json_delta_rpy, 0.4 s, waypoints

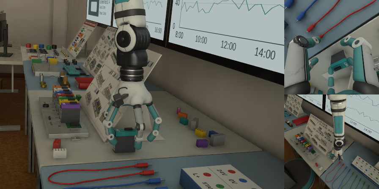R 384 -390 841, 5 -6 -100, -3 100 -6, 98, tips 0 -59 147, 48 -16 146, 36 45 146, -34 43 146, -49 -16 146. Base. Camera 124 -1185 1160, 32 92 -24, 95 -31 9

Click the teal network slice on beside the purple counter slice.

{"arm": {"position": {"x": 0.0, "y": -0.7, "z": 2.8}, "grip": 0.58, "thumb": {"thumb_x": 0.0, "thumb_y": 4.9, "thumb_z": 0.4}, "index": {"index_x": 3.0, "index_y": -0.7, "index_z": 0.5}, "middle": {"middle_x": -4.5, "middle_y": -0.5, "middle_z": 0.1}, "ring": {"ring_x": 2.9, "ring_y": 2.6, "ring_z": 0.5}, "little": {"little_x": -2.0, "little_y": -0.9, "little_z": 0.5}}}
